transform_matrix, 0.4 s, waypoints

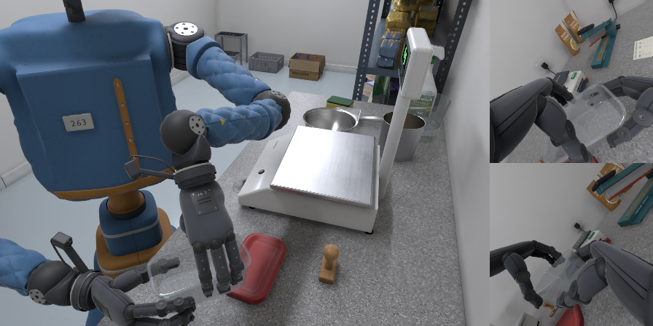R 610 77 118, -4 100 1, 100 4 -1, 73, tips 16 4 125, 28 95 126, 6 91 125, -17 91 121. L 626 124 149, 9 1 -100, -100 -4 -9, 88, tips 17 22 117, 27 -81 127, 6 -84 125, -16 -81 122. Camera 983 53 591, -78 30 -55, 37 93 -1
right matrix: 0.008 0.999 -0.037 0.610 -0.011 0.037 0.999 0.077 1.000 -0.008 0.012 0.118; gripper: 0.073; thumb: 0.016 0.004 0.125; index: 0.028 0.095 0.126; middle: 0.006 0.091 0.125; ring: -0.017 0.091 0.121
left matrix: 0.036 -0.996 0.085 0.626 -0.999 -0.035 0.010 0.124 -0.007 -0.086 -0.996 0.149; gripper: 0.088; thumb: 0.017 0.022 0.117; index: 0.027 -0.081 0.127; middle: 0.006 -0.084 0.125; ring: -0.016 -0.081 0.122

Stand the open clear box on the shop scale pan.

right matrix: 0.007 0.999 -0.039 0.610 -0.013 0.040 0.999 0.077 1.000 -0.006 0.013 0.119; gripper: 0.057; thumb: 0.018 0.020 0.126; index: 0.029 0.087 0.128; middle: 0.005 0.082 0.125
left matrix: 0.037 -0.996 0.087 0.626 -0.999 -0.036 0.010 0.124 -0.007 -0.087 -0.996 0.149; gripper: 0.068; thumb: 0.016 0.022 0.116; index: 0.025 -0.068 0.124; middle: 0.006 -0.069 0.124; ring: -0.014 -0.067 0.120
